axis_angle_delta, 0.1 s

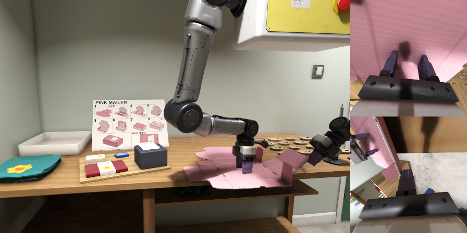R 142 -221 62, 6 65 -76, -6 -76 -65, 0. L 217 26 15, 0 0 -100, -100 -1 0, 50. Base. Camera -626 418 366, 98 -11 -15, -11 -99 1

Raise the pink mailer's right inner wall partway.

right position: 0.0 3.5 4.2; rotation: -0.87 0.06 0.49 11.4
left position: -0.1 0.0 -0.9; rotation: 0.56 0.47 0.68 0.1; gripper: 5.0
base: 0.0 0.0 0.0
